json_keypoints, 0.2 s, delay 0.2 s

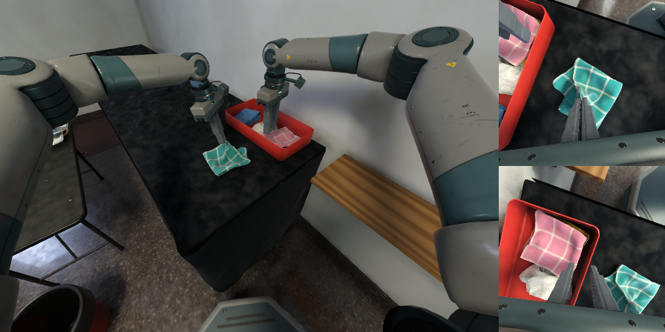R 728 -149 112, -1 1 -100, -71 71 1, 32. L 697 42 97, -5 -20 -98, -90 43 -4, 2. Base. Head -6 46. Camera 137 -9 522, 69 -7 -72, -10 -100 0
{"right": {"points": [729.4, -149.9, 232.0, 747.0, -167.5, 111.7, 709.9, -130.3, 112.3]}, "left": {"points": [703.0, 66.5, 213.8, 686.7, 46.7, 96.1, 706.3, 37.5, 96.9]}, "base": [0.0, 0.0, 0.000], "head": [-0.099, 0.799]}

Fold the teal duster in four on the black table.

{"right": {"points": [736.3, -90.1, 232.1, 753.6, -106.4, 111.5, 714.9, -70.9, 112.6]}, "left": {"points": [665.9, 103.9, 222.2, 651.7, 67.0, 108.5, 671.4, 63.3, 109.0]}}
